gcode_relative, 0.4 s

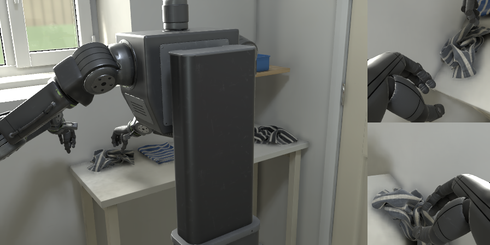R 542 -16 901, 37 8 -93, 89 27 38, 25, tips 13 21 105, 17 58 105, 3 58 105, -10 58 102, -23 60 92. L 547 169 937, 13 -9 -99, -81 57 -16, 25, tips 13 -20 104, 18 -58 105, 4 -58 105, -11 -58 102, -23 -60 92. Base. Camera -817 525 1420, 82 -50 -29, -53 -85 -3

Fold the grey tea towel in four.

T1 G91 G1 X-9.2 Y-11.0 Z-15.7 A3.0 B-8.4 C-11.4 S23.0
T1 M100 (thumb) 0.1 1.2 -1.0
T1 M100 (index) 0.0 -1.0 0.0
T1 M100 (ring) 0.0 -1.0 0.0
T2 G91 G1 X-1.7 Y-20.5 Z-3.6 A-0.4 B-0.5 C-3.4 S20.8
T2 M100 (thumb) 0.1 -1.4 0.1
T2 M100 (index) 0.0 1.1 0.6
T2 M100 (middle) 0.0 1.1 -0.2
T2 M100 (ring) 0.0 0.9 0.0
T2 M100 (little) -0.1 1.0 0.0
